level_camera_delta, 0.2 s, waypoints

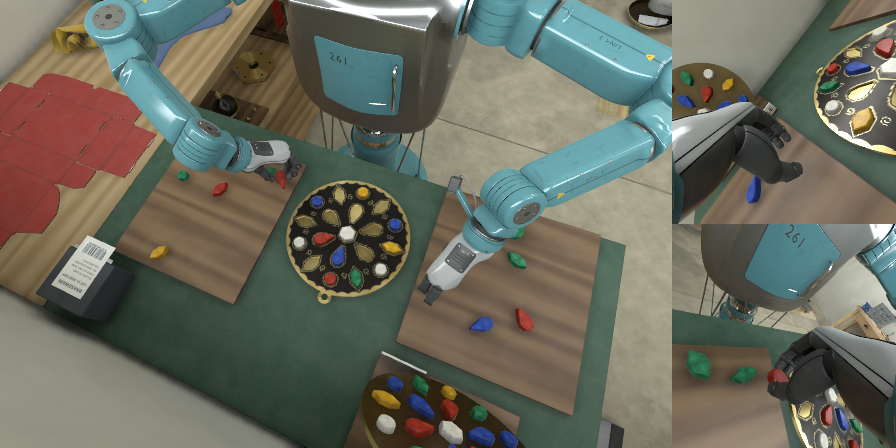R -174 673 413, -1 100 1, 92 0 39, 19, tips 15 28 124, 21 63 125, 4 62 125. L 142 676 170, 0 100 1, 65 -1 76, 35, tips 15 -21 124, 21 -72 125, 4 -72 125. Base. Camera 732, -7 92 39, 100 7 0

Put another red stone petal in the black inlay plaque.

R609503454499550500485t500510497i500494498m500496499 L595500456500538500501t500500500i500500500m500499500 B500500500
